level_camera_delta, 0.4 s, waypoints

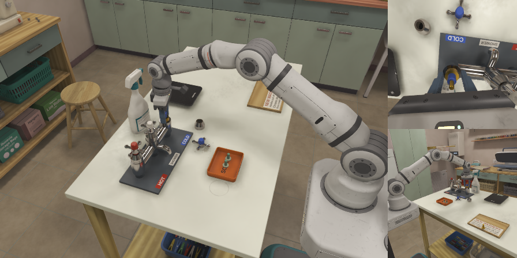R -129 786 971, 0 100 1, -15 1 -99, 43. Base. Camera 900, -1 66 75, 100 1 0

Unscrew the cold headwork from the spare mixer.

R500500500500599501500 B500500500
